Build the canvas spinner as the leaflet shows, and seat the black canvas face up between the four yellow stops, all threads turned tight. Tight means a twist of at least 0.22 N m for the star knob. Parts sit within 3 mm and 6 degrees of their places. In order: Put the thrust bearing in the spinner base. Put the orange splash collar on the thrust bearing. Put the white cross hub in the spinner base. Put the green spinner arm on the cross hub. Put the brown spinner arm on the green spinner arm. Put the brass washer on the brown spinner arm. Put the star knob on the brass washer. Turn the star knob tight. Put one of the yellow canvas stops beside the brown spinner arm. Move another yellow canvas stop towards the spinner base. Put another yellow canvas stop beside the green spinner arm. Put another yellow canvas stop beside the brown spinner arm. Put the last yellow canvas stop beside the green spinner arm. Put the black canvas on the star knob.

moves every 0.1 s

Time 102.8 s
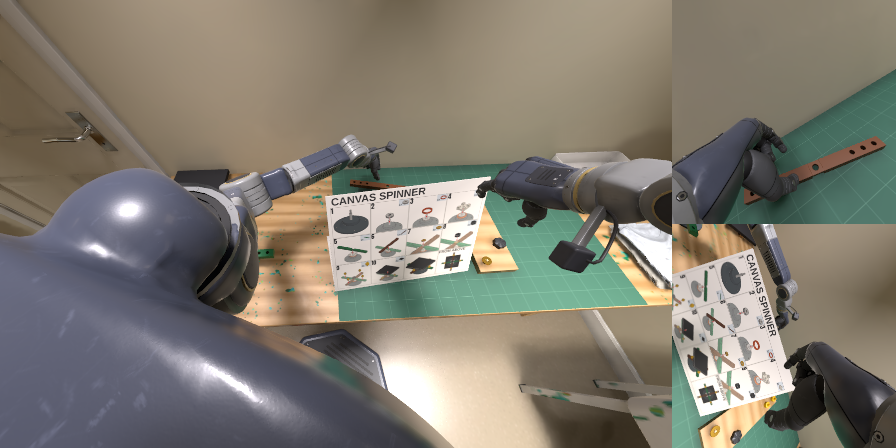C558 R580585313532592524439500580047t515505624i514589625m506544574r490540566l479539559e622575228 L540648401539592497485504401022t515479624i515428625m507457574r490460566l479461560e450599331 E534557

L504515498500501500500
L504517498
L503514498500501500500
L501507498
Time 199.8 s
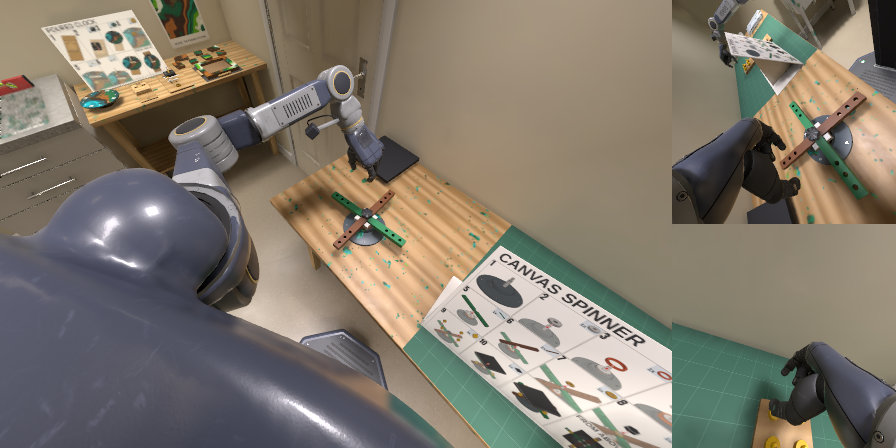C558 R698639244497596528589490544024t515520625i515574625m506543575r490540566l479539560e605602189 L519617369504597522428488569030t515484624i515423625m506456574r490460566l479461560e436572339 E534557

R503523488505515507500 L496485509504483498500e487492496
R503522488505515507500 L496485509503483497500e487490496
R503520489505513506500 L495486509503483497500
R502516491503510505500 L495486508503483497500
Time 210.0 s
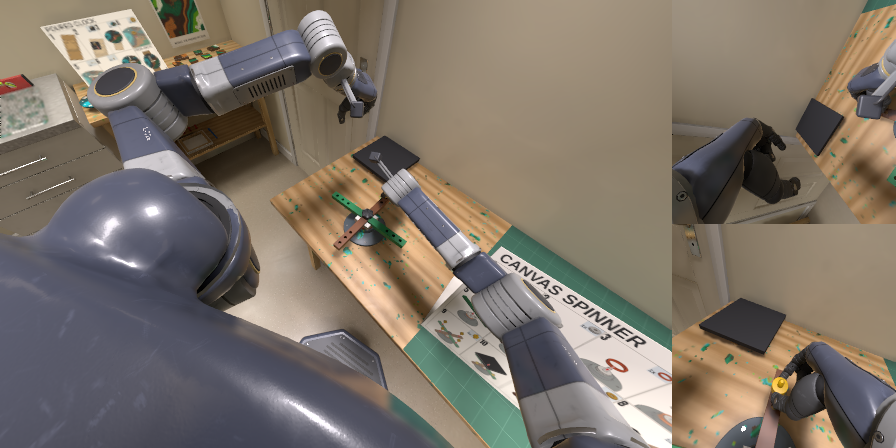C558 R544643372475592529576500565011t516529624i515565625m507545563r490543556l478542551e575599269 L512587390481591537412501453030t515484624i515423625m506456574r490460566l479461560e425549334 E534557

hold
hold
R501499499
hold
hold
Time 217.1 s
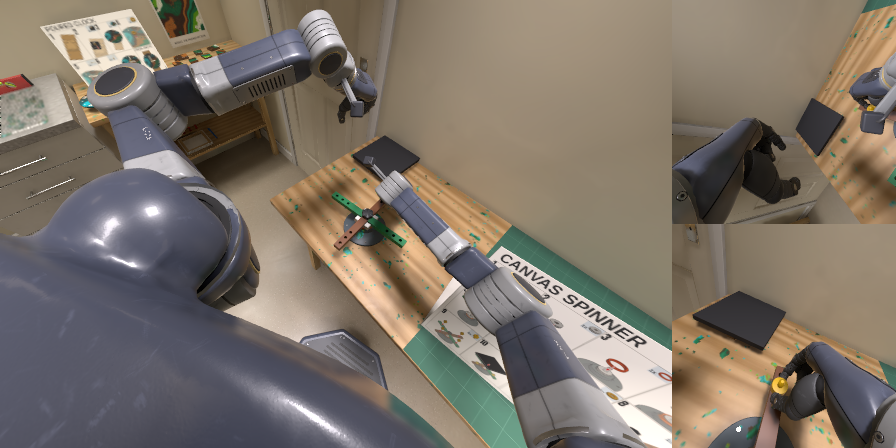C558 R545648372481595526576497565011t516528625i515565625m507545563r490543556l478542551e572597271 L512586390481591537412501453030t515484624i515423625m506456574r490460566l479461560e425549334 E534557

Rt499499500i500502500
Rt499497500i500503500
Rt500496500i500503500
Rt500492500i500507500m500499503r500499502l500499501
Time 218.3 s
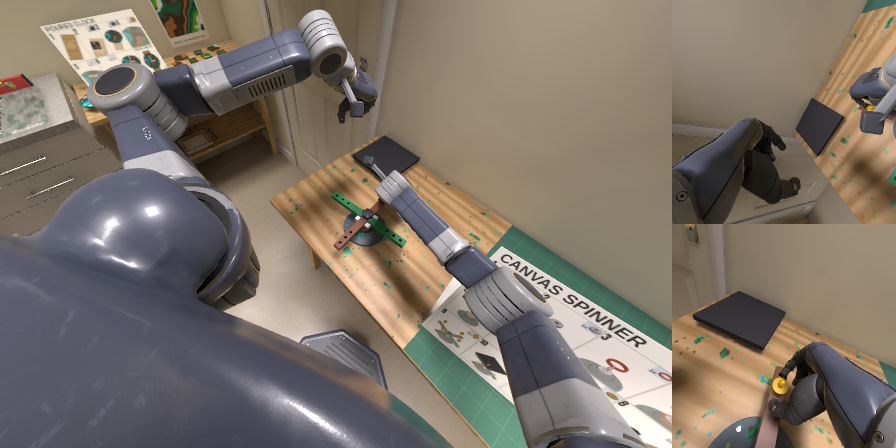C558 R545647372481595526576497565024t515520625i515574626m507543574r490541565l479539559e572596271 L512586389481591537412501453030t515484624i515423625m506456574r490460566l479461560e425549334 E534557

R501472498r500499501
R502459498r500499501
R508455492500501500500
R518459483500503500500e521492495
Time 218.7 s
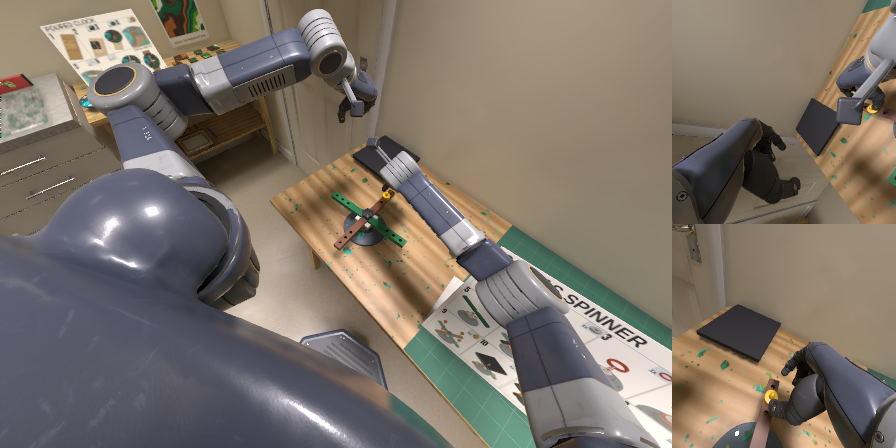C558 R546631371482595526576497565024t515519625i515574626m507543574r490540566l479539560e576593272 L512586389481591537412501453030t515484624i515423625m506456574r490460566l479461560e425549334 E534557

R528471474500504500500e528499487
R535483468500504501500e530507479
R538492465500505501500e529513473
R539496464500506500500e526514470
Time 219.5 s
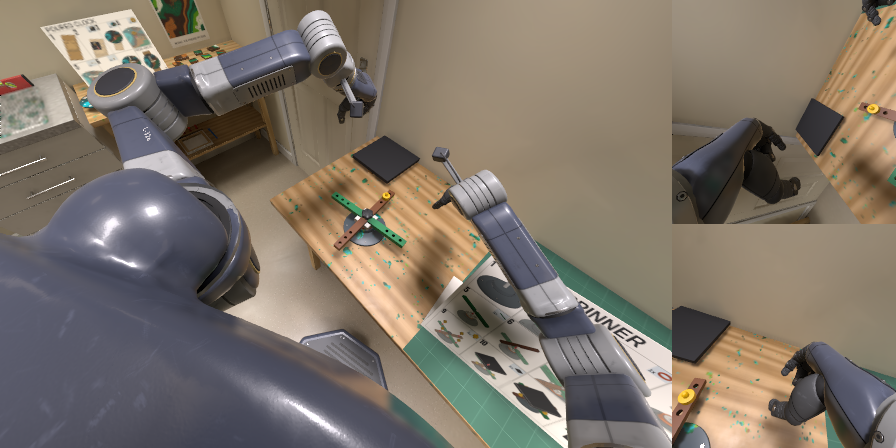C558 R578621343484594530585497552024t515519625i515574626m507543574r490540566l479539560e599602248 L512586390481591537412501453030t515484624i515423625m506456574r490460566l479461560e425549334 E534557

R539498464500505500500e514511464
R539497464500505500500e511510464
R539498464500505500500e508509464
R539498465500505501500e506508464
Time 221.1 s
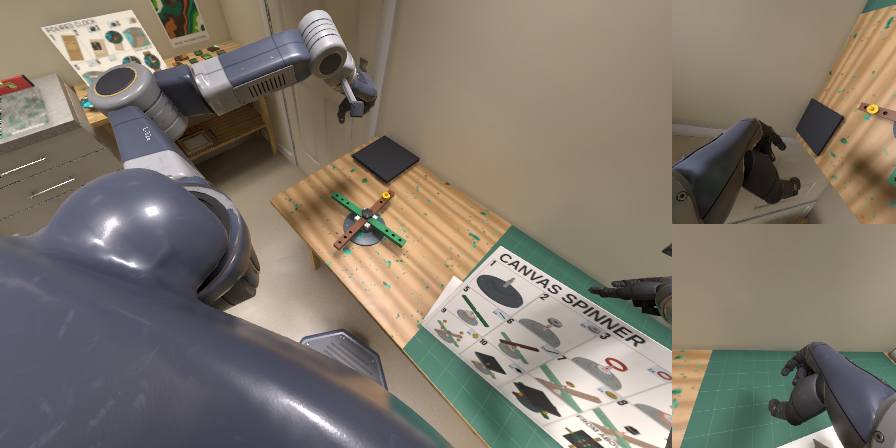C558 R647617282493593536598498522024t515519625i515574626m507543574r490540566l479539560e600611194 L512586390481591537412501453030t515484624i515423625m506456574r490460566l479461560e425549335 E534557

R538497465501506500500e500495485
R538497465500506500500
R538497465500505500500
R538497465501505500500
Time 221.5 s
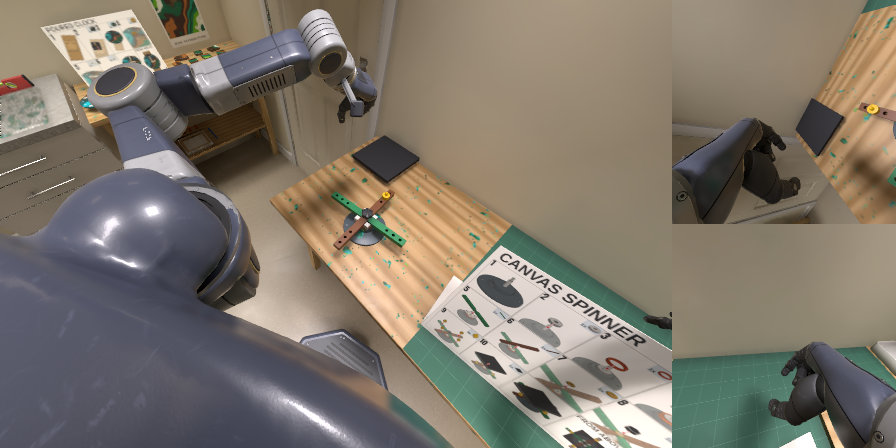C558 R664616267496593537599499514024t515519625i515574626m507543574r490540566l479539560e600608188 L512586390481591537412501453030t515484624i515423625m506456574r490460566l479461560e425549335 E534557

R538497465501506500500e505489490
R538497465500506500500e507487490
R538497464500506500500e508487493
R538497465501505500500e509488495
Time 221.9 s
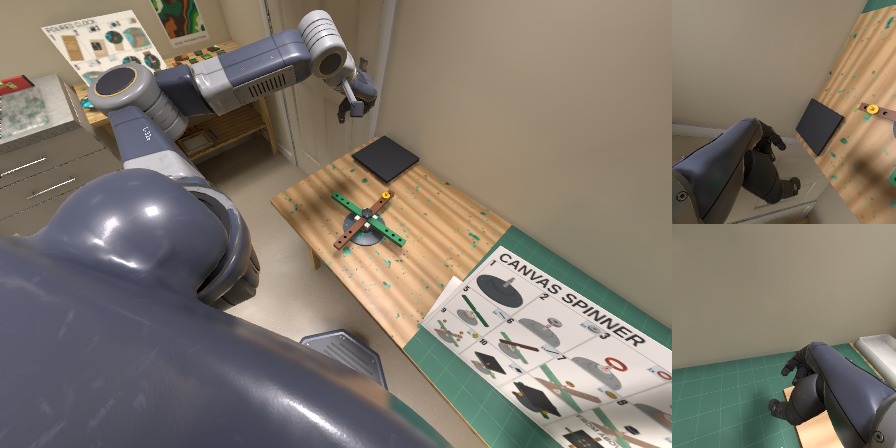C558 R682615251498592538600500505024t515519625i515574626m507543574r490540566l479539560e602603184 L512586390481591537412501453030t515484624i515423625m506456574r490460566l479461560e425549335 E534557

R538497465501505500500e510486496
R537497465500506500500e511485498
R536501467500506500500e510486500
R534509469501505500500e509489502
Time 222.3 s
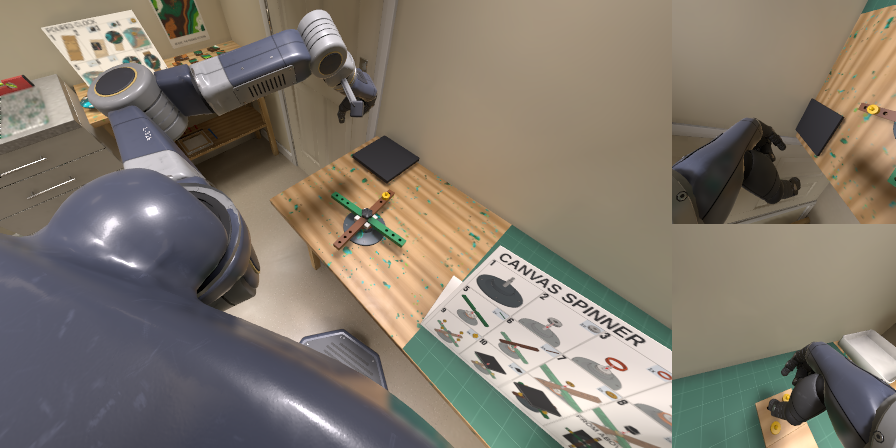C558 R699615236501592539600501497024t515519625i515574626m507543574r490540566l479539560e607597183 L512586390481591537412501453030t515484624i515423625m506456574r490460566l479461560e425549335 E534557

R528519473500504500500e506494504
R520530481500504499500e501502506
R512539489e497509507
R504543495e495512507
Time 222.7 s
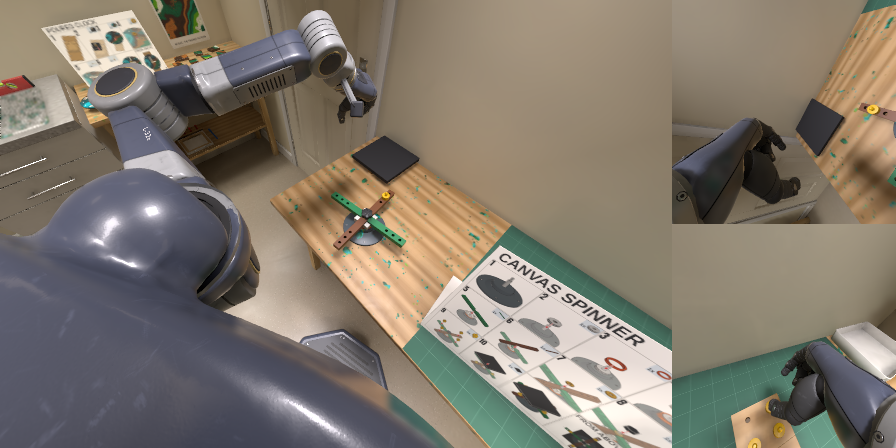C558 R709628227503592540600501492024t515519625i515574626m507543574r490540566l479539560e608597185 L512586390481591538412501453030t515484624i515423625m506456574r490460566l479461560e425549335 E534557

R500543499
R498542500
R498538500
R498531500
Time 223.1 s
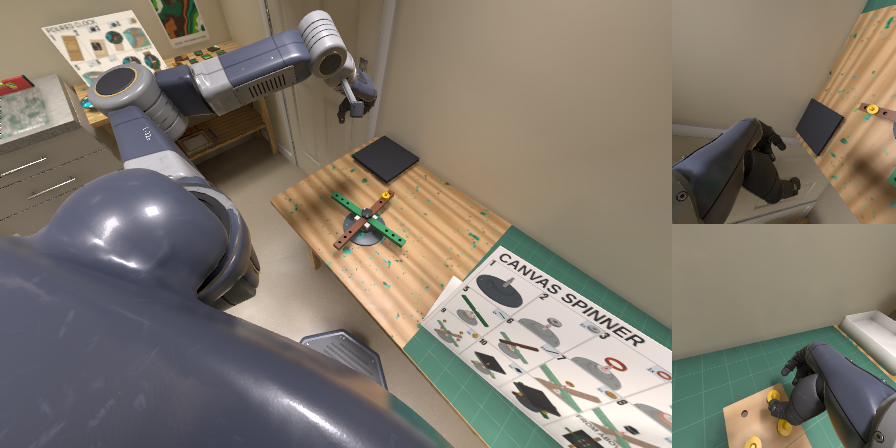C558 R709646227503592540600500492024t515519625i515574626m507543574r490540566l479539560e605602188 L512586390481591537412501453030t515484624i515423625m506456574r490460566l479461560e425549335 E534557

R499520500
R499508499
hold
hold
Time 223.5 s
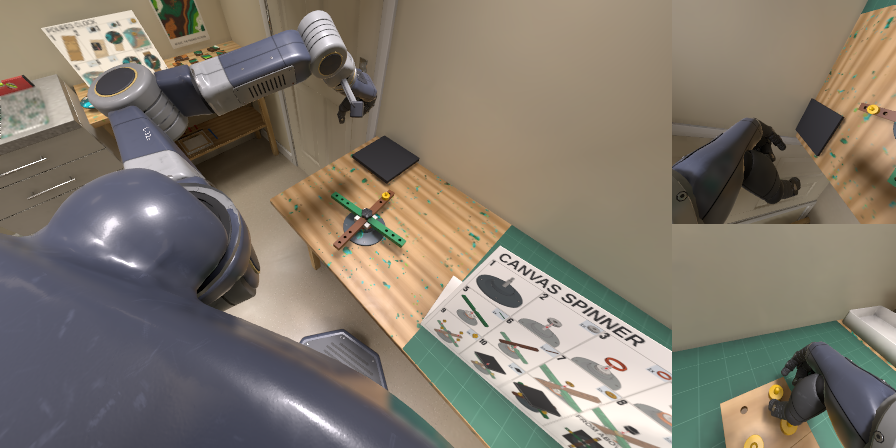C558 R709652227503592540600500492024t515519625i515574626m507543574r490540566l479539560e605604190 L512586390481591537412501453030t515484624i515423625m506456574r490460566l479461560e425549335 E534557

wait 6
R498499500
hold
R499499500
hold
hold
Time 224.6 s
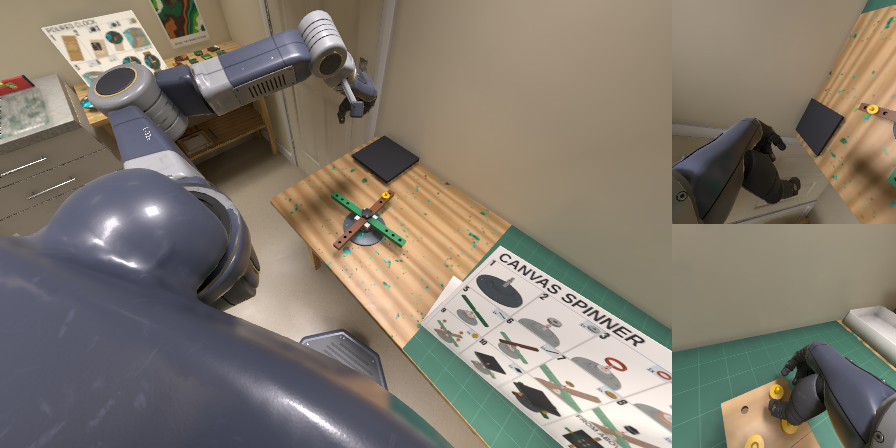C558 R709652227503592540600500492024t515519625i515574626m507543574r490540566l479539560e605604190 L512586390481591537412501453030t515484624i515423625m506456574r490460566l479461560e425549335 E534557

R499508500
R500518501
R500519501
R500514500
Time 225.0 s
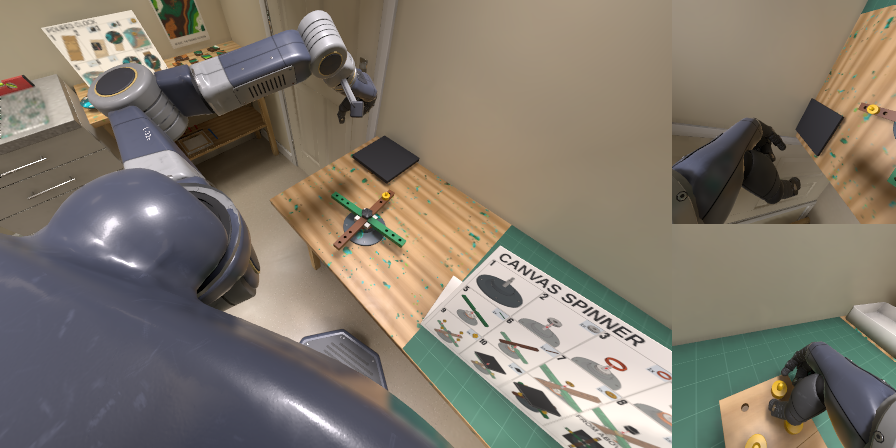C558 R709658227503592540600500492024t515519625i515574626m507543574r490540566l479539560e605604192 L512586390481591537412501453030t515484624i515423625m506456574r490460566l479461560e425549335 E534557

R499508499
hold
hold
hold
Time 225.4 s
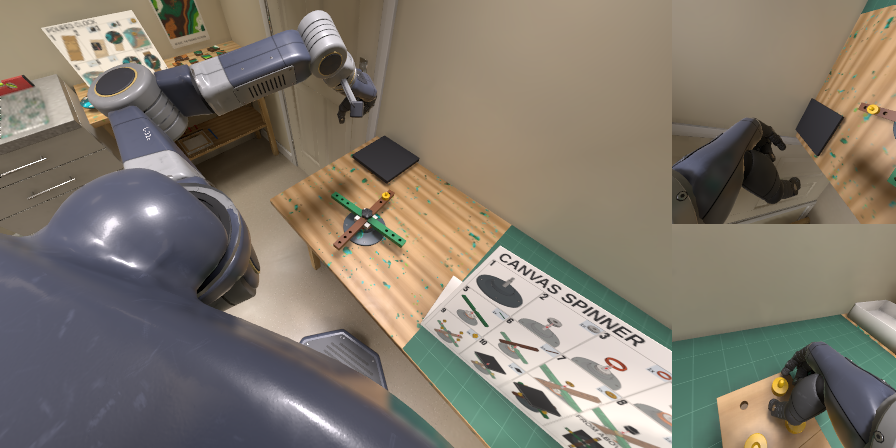C558 R709660227503592540600500492024t515519625i515574626m507543574r490540566l479539560e605605193 L512586390481591537412501453030t515484624i515423625m506456574r490460566l479461560e425549335 E534557

hold
Rt500506500i500495500
hold
Ri500495500
Rt500505500i500494500
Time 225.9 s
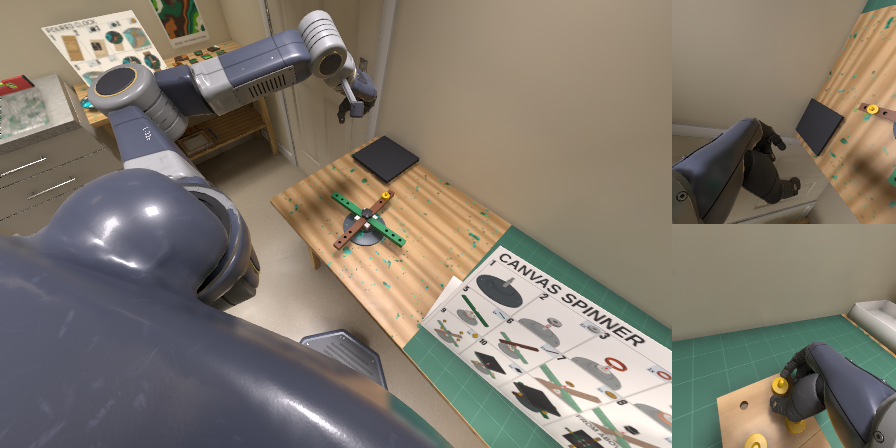C558 R709660227503592540600500492016t516525625i515569626m507543574r490540566l479539560e605605193 L512586390481591537412501453030t515484624i515423625m506456574r490460566l479461560e425549335 E534557

Rt500505500i500494500
Rt499505500i500494500
R499499500t500501499i500498499
Rt500508498i501491498m500500499r500500499l500500499
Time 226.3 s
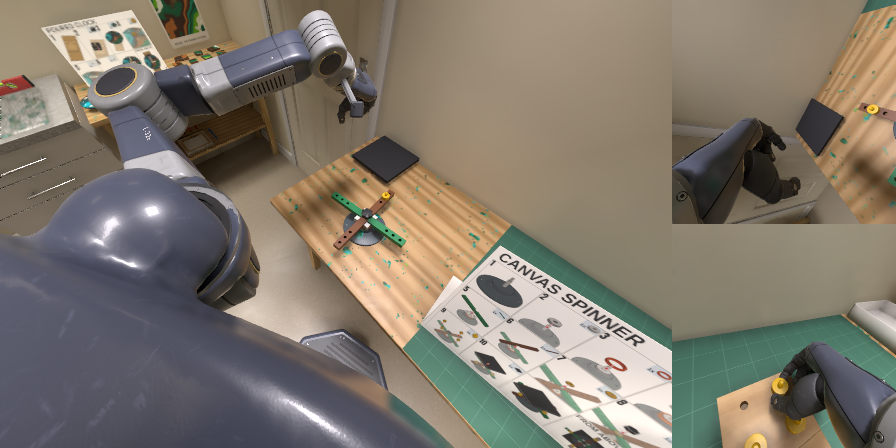C558 R709660227503592540600500492012t515527625i515565626m507543574r490540566l479539560e605605193 L512586390481591537412501453030t515484624i515423625m506456574r490460566l479461560e425549335 E534557

Rt501516495i502484495m500500497r500500497l501500497
Rt502521493i503480493
R499494499m500500497r500500497l501501497 L494499502500499500500
R499486499t502520494i503480493m500500497r500500497l501500497 L486499508500497500500
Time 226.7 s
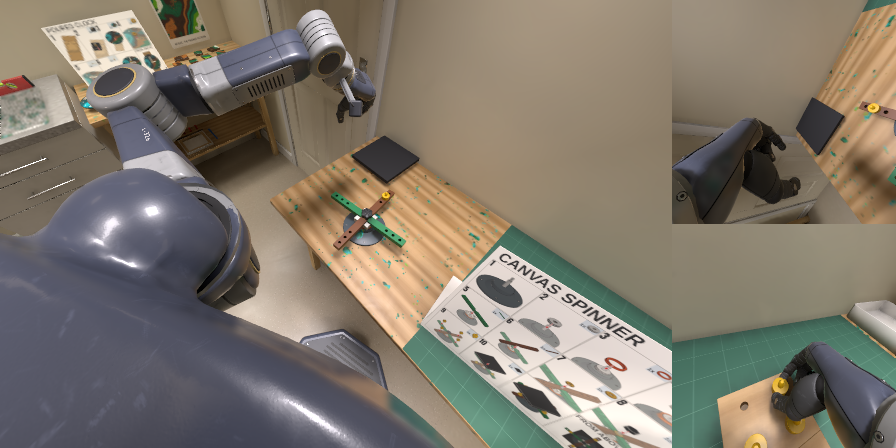C558 R709659227503592540600500492009t515529624i515564625m507543571r490540562l479539556e605605192 L511586391481591537412501452030t515484624i515423625m506456574r490460566l479461560e424549335 E534557

R499475500m500500497l500500498e501495491 L477499515500495500500
R498464500m500500497r500500497l500500498e502493488 L468499521500492500500
R498454500e503491489 L463499525500491500500
R499449500m500500497r500501497l500501498e506488491 L461499526501491500500
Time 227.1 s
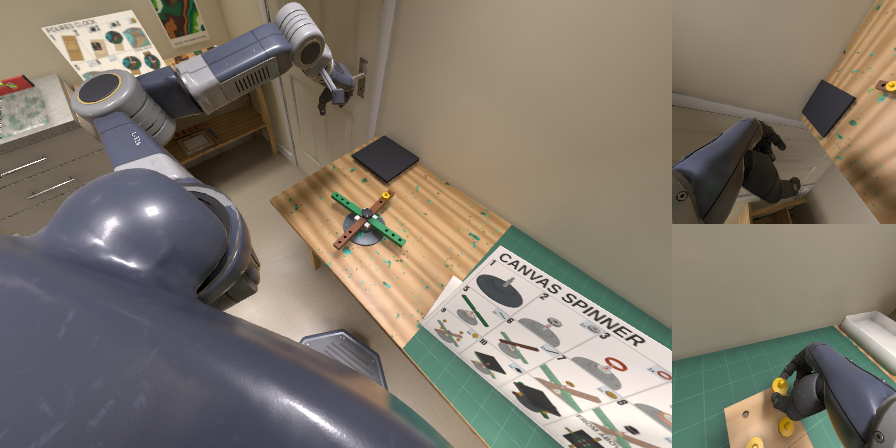C558 R709642228503592539600500492010t515529624i515564625m507543567r490540559l479539554e605602188 L497586401476591535419501442030t515484624i515423625m506456574r490460566l479461560e420550332 E534557

R497448502e507486491 L466499522501492500500
R493450506500498500500m500500497l500501498 L475499516500494500500
R484462515500496500500m500501498r499501498 L485499510500496500500
R472481527500493501500 L494499503
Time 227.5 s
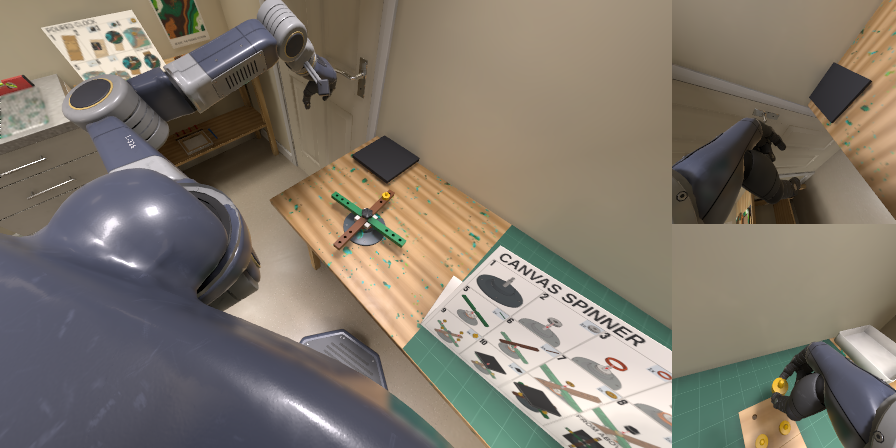C558 R704623233502592539600499496010t515529624i515564625m507544564r490541557l479541552e607598184 L488586407474591533424501435030t515484624i515423625m506456574r490460566l479461560e417551330 E534557

R463496535501491501500 L498499500
R461499537501490500500m500501499r500502499l500501499e489514501
R462499537500490500500e492510501
R462500537500490501500e494510504
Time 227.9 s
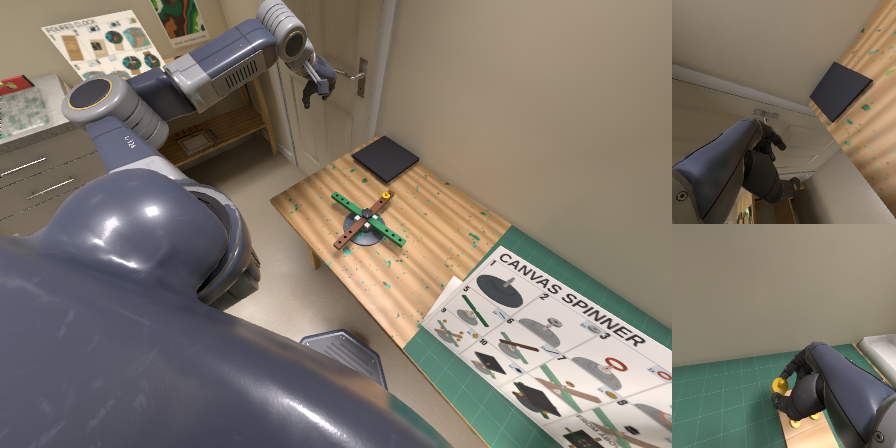C558 R687623249496592539599500510010t515529624i515564625m507545563r490543556l478542551e602604184 L487586407473591533424501435030t515484624i515423625m506456574r490460566l479461560e417551330 E534557

R461500538500490501500e494510507
R462500538500490500500e495509508
R462500537501490500500e496508508
R462500537501490501500e498507509
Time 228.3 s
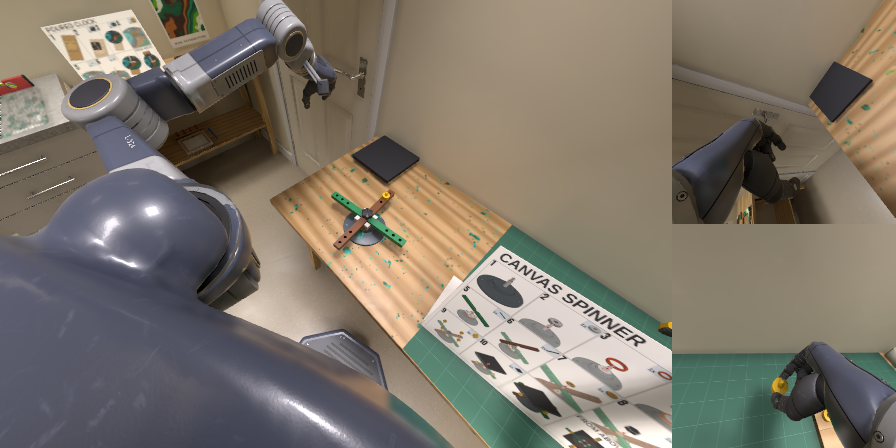C558 R670623266490592539597500525010t515529624i515564625m507545563r490543556l478542551e600608187 L487586407473591533424501435030t515484624i515423625m506456574r490460566l479461560e417551330 E534557

R462498537500490500500e500505511
R462499537500490500500e501504512
R462500536500490500500e502503513
R462500536500490501500e503502514
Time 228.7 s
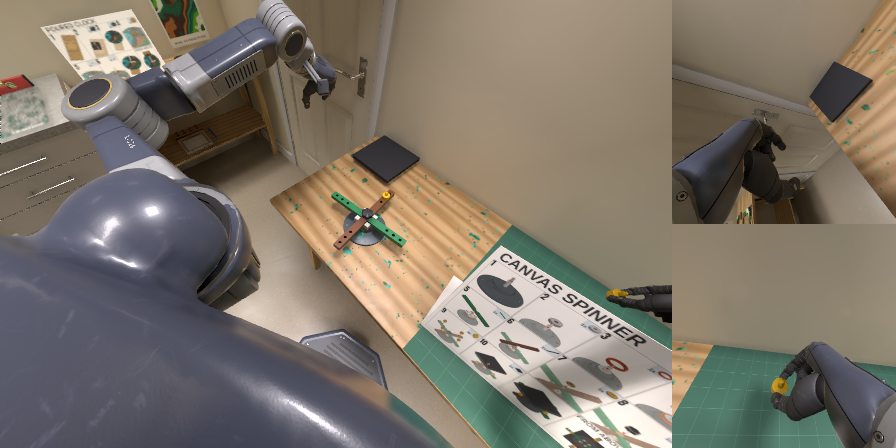C558 R653623283485592536592500540010t515529624i515564625m507545563r490543556l478542551e600610192 L487585407473591533424501435030t515484624i515423625m506456574r490460566l479461560e417551330 E534557

R462499537500490501500e504501516
R462499537501490500500e505500517
R462500536501490500500e506499518
R462500536500491500500e507498521
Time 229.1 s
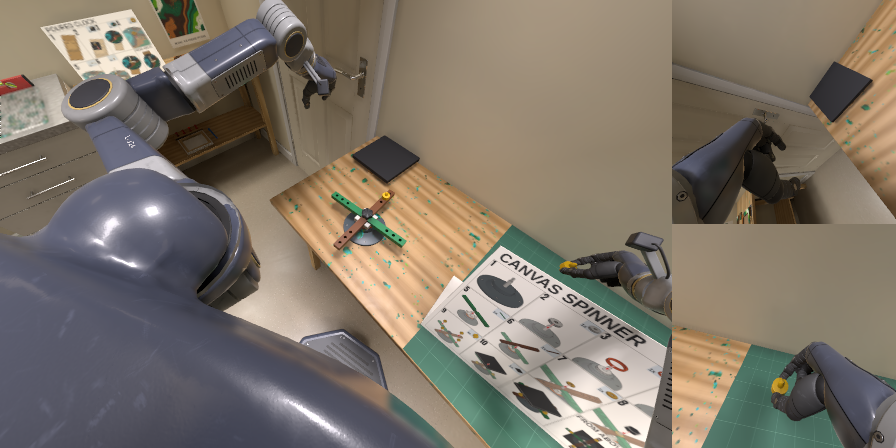C558 R636623300479592534585500553010t515529624i515564625m507545563r490543556l478542551e602611199 L487586407473591533424501435030t515484624i515423625m506456574r490460566l479461560e417551330 E534557

R462499535500491500500e507497523
R460499534500490500500e506497523
R458499533501490500500e505497523
R457499531501490500500
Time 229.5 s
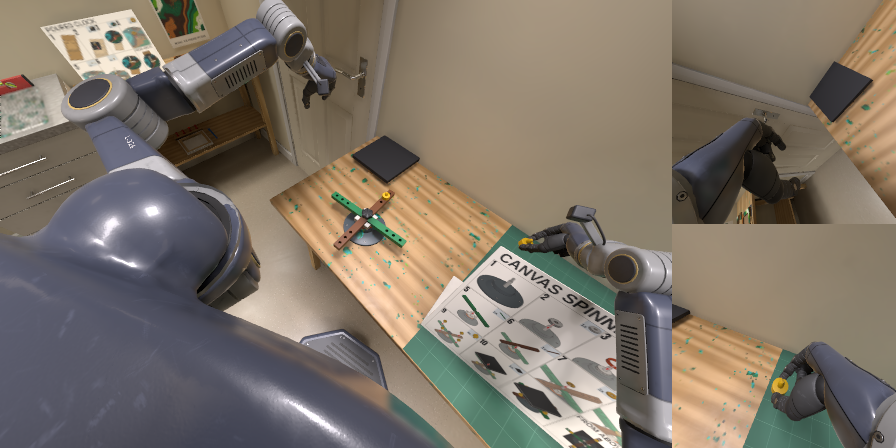C558 R618623315474592530576500565010t515529624i515564625m507545563r490543556l478542551e604609209 L487586407473591533424501435030t515484624i515423625m506456574r490460566l479461560e417551330 E534557

R456499528500490500500
R455500526500491500500
R454500525501491500500e501496525
R453500524501490501500e501494525
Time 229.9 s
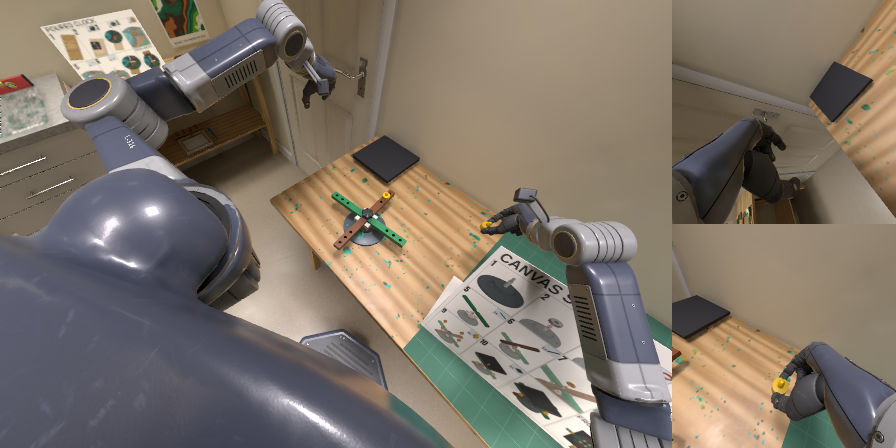C558 R598623327470592526566500575010t515529624i515564625m507545563r490543556l478542551e605608220 L487585407473591533424501435030t515484624i515423625m506456574r490460566l479461560e417551330 E534557

R454499523500490501500e499494527
R453499522500490500500e496494529
R452499522501491500500e495494530
R452499523501491500500e494493532
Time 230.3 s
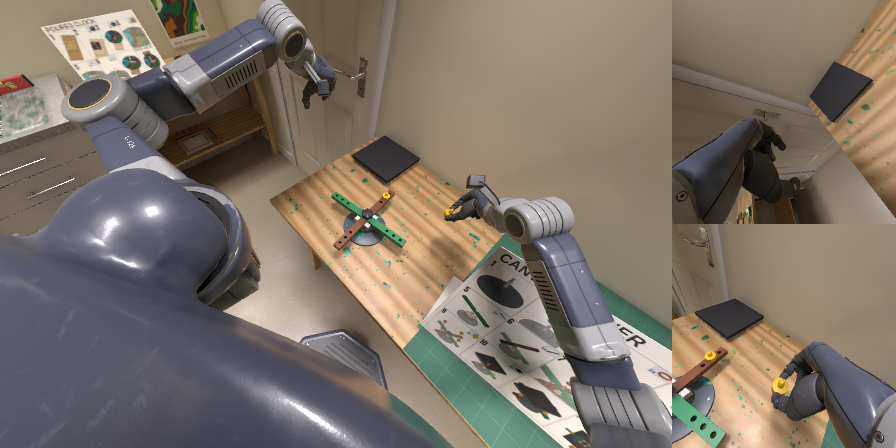C558 R576623338466592521554500584010t515529624i515564625m507545563r490543556l478542551e604605233 L487586407473591533424501435030t515484624i515423625m506456574r490460566l479461560e417551330 E534557

R453499523500490500500e492492533
R453499523500490500500e489491533
R453499522501491500500e487490532
R453499522501491501500e485489532
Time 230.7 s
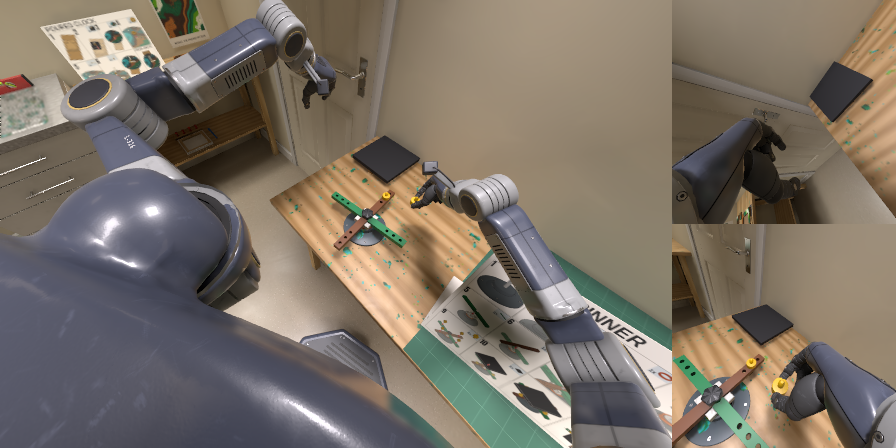C558 R555623349464592516540500591010t515529624i515564625m507545563r490543556l478542551e599601248 L487586407473591533424501435030t515484624i515423625m506456574r490460566l479461560e418551329 E534557

R453499522501490501500e482488533
R453499522500490500500e479488533
R453499523500491500500e476487532
R453499523501491500500e473486531
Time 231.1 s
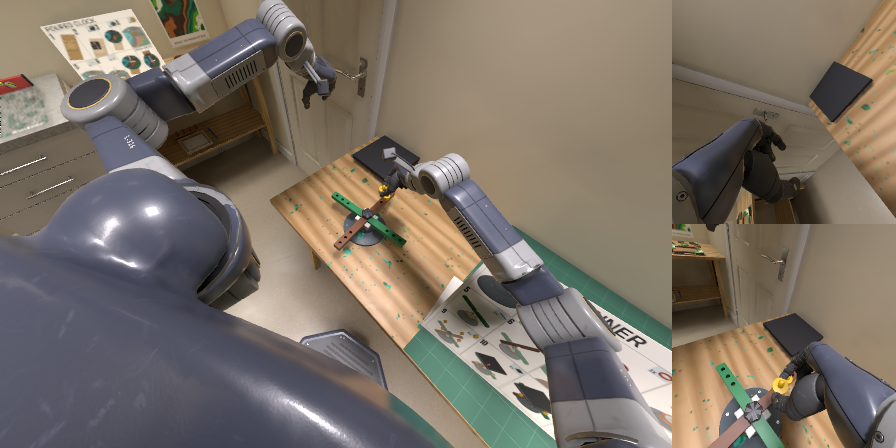C558 R534623359462592509526501597010t515529624i515564625m507545563r490543556l478542551e590596262 L488586407473591533424501435030t515484624i515423625m506456574r490460566l479461560e418551329 E534557

R453499522501491500500e471485529
R453499522501491500500
R456503521501491500500
R460510519501492501500
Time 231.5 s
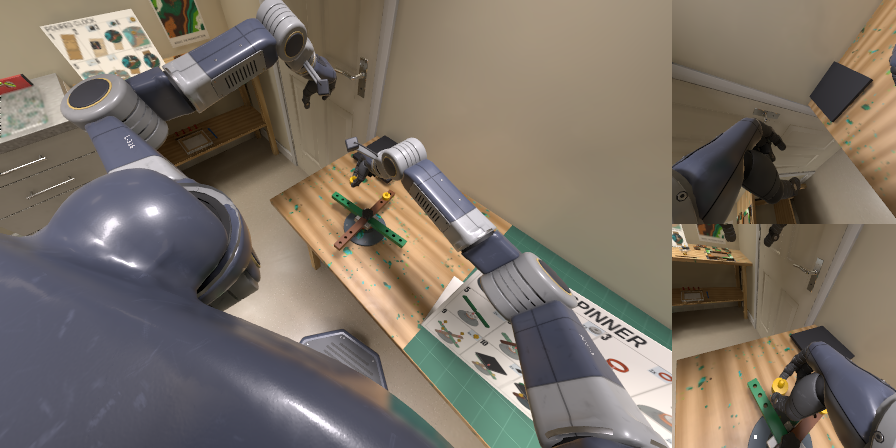C558 R513625369461592504512501599010t515529624i515564625m507545563r490543556l478542551e576589274 L488586407473591533424501435030t515484624i515423625m506456574r490460566l479461560e418551329 E534557

R471521514501494501500
R487534506
R499538500
R503533498e494509497
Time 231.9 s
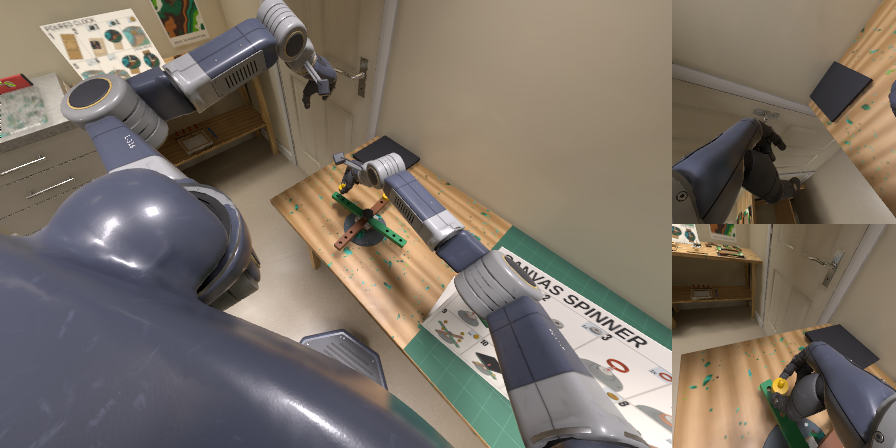C558 R507639372460592503508501600010t515529624i515564625m507545563r490543556l478542551e566592276 L488586407473591533424501435030t515484624i515423625m506456574r490460566l479461560e418551329 E534557

R502522498 L501499498
R501509498
hold
hold
hold
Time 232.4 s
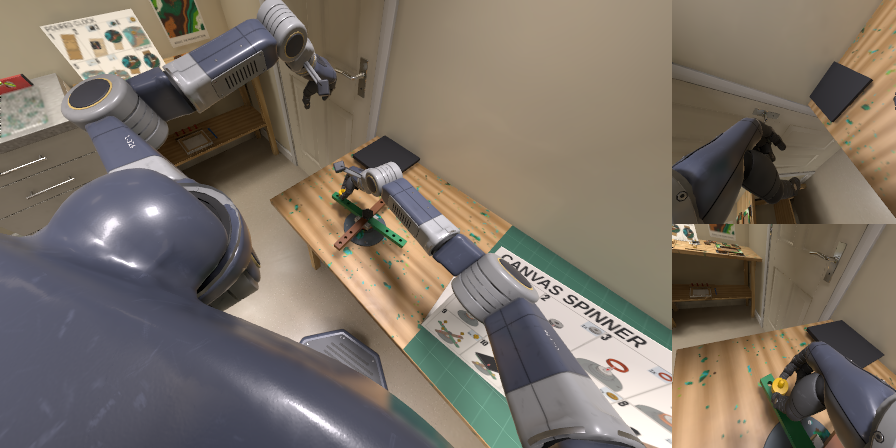C558 R508643372460592503508500600010t515529624i515564625m507545563r490543556l478542551e566593275 L488586407474591533424501435030t515484624i515423625m506456574r490460566l479461560e418551329 E534557

hold
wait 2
R501499497 L501498498
L502498497
hold
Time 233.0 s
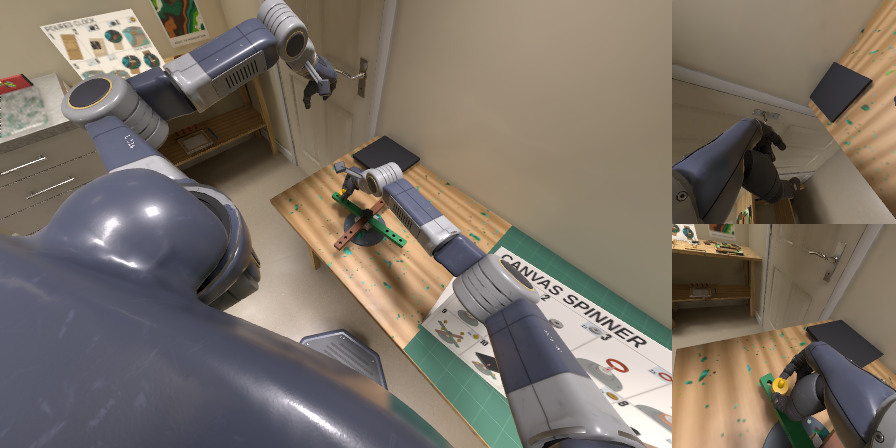C558 R508643372460592503508500600010t515529624i515564625m507545563r490543556l478542551e566593275 L488586406474591533424501435030t515484624i515423625m506456574r490460566l479461560e418551329 E534557

hold
hold
R502499498
R504499498
R504500498
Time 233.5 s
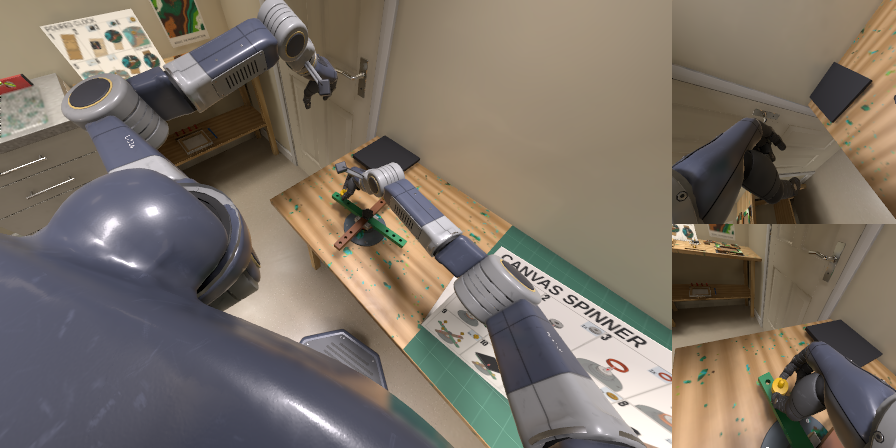C558 R509643372460592503508500600010t515529624i515564625m507545563r490543556l478542551e567593275 L488586406473591533424501435030t515484624i515423625m506456574r490460566l479461560e418551329 E534557

R502501498
R500502498
R500503499
R500503499
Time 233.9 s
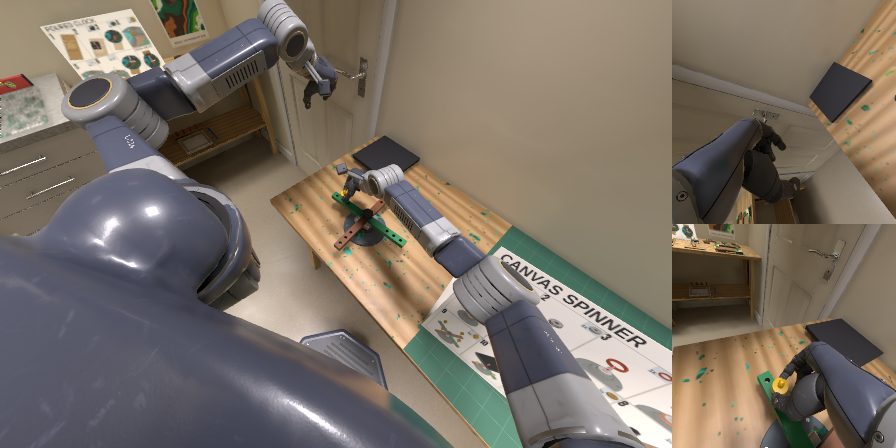C558 R509645372460592503508500600010t515529624i515564625m507545563r490543556l478542551e566594275 L488586406473591533424501435030t515484624i515423625m506456574r490460566l479461560e418551329 E534557

R500502498
R500501498
hold
R500500498
hold
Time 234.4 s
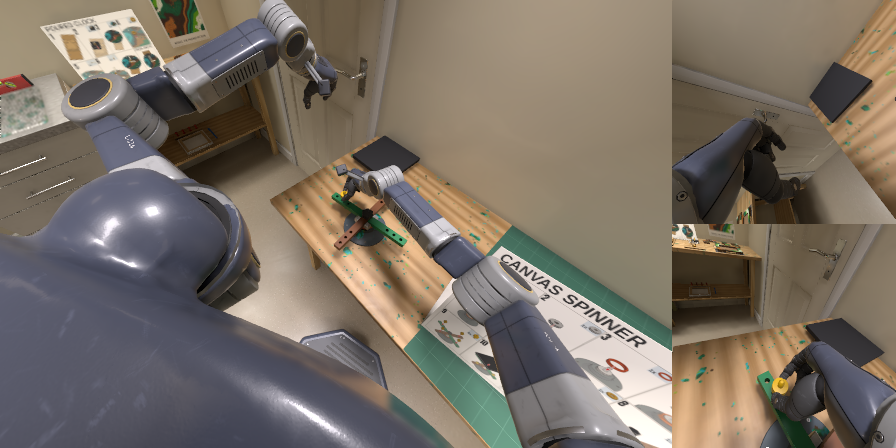C558 R509645372460592503508500600010t515529624i515564625m507545563r490543556l478542551e566594275 L488586406473591533424501435030t515484624i515423625m506456574r490460566l479461560e418551329 E534557

hold
R500504498
R501508498500500499500
R501508498
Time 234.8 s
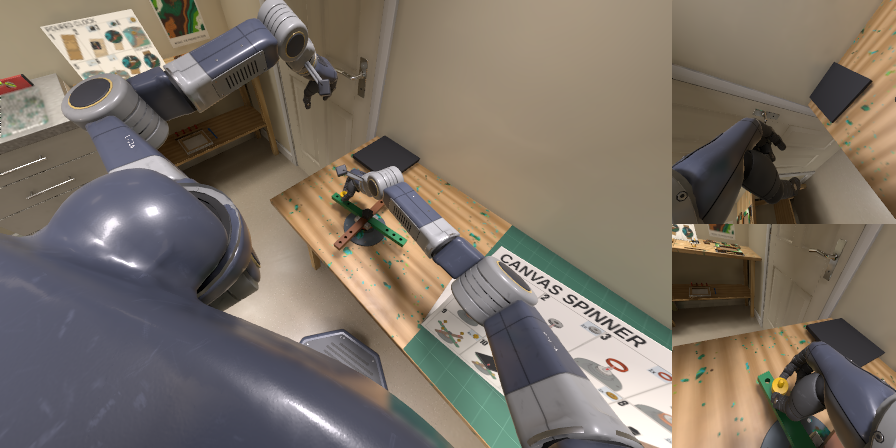C558 R509646372460592504508500600010t516529624i515564625m507545563r490543556l478542551e566594275 L488586407473591533424501435030t515484624i515423625m506456574r490460566l479461560e418551330 E534557

hold
hold
hold
R501507497
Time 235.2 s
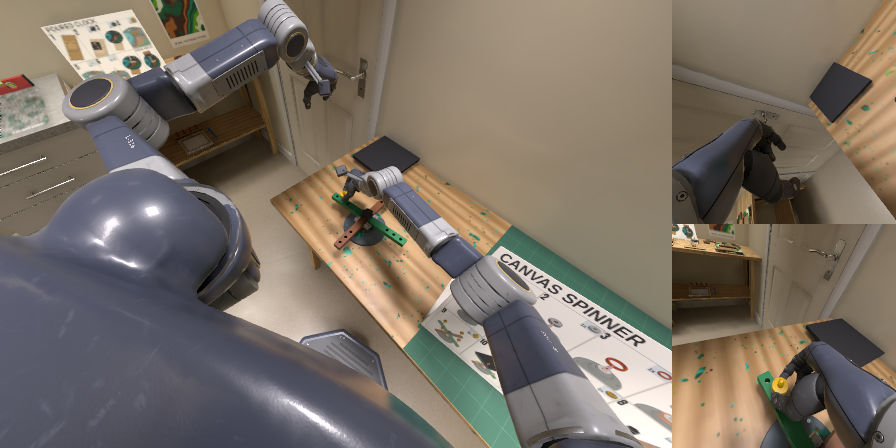C558 R509646373460592504508500600010t516529624i515563625m507545563r490543556l478542551e565594275 L488586407473591533424501435030t515484624i515423625m506456574r490460566l479461560e418551330 E534557

hold
hold
R501509497500500500500
R502511497500500501500
R502512496
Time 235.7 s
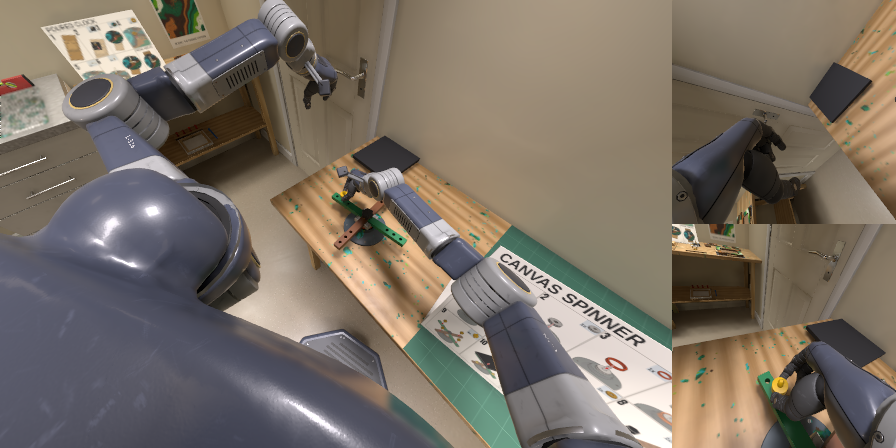C558 R509646373459591505508498600010t517529624i515563625m507545563r490543556l478542551e566595275 L488585407474591533424501435030t515484624i515423625m506456574r490460566l479461560e418551330 E534557

R502513496 L500499500
R501514497
R501515496
hold
